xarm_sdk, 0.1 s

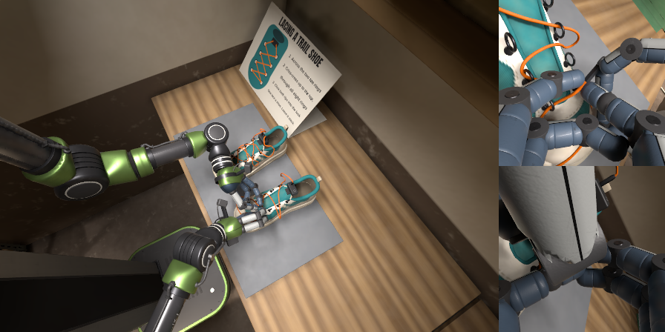R 472 -18 122, 97 -2 -24, 21 -43 88, 0, tips 0 -6 130, 12 6 132, -12 2 131. L 461 16 114, 33 -77 -54, -68 -59 44, 0, tips 0 8 144, 12 -6 145, -12 22 98. Base. Camera 361 -136 800, 19 37 -91, 89 -45 0
right.set_servo_cartesian([471.6, -17.8, 122.2, 105.5, -24.3, 82.6])
right.set_gripper_position(0)
right.move_thumb(0.0, -6.0, 130.4)
right.move_index(11.5, 6.1, 131.9)
right.move_middle(-11.5, 1.8, 130.8)
left.set_servo_cartesian([461.4, 16.4, 113.6, 140.8, -46.1, -18.3])
left.set_gripper_position(0)
left.move_thumb(0.0, 7.6, 144.3)
left.move_index(11.5, -6.5, 145.3)
left.move_middle(-11.5, 21.7, 97.8)
base.move(0.0, 0.0, 0.0)

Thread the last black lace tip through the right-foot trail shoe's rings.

right.set_servo_cartesian([471.5, -17.7, 122.1, 105.5, -24.3, 82.6])
right.move_thumb(0.0, -9.5, 130.4)
right.move_index(11.5, 10.2, 131.8)
right.move_middle(-11.5, 5.4, 130.7)
left.set_servo_cartesian([461.3, 16.4, 113.8, 140.8, -46.1, -18.3])
left.move_thumb(0.0, 6.9, 144.3)
left.move_index(11.5, -4.6, 144.9)
left.move_middle(-11.5, 21.3, 98.1)
base.move(0.0, -0.1, 0.0)
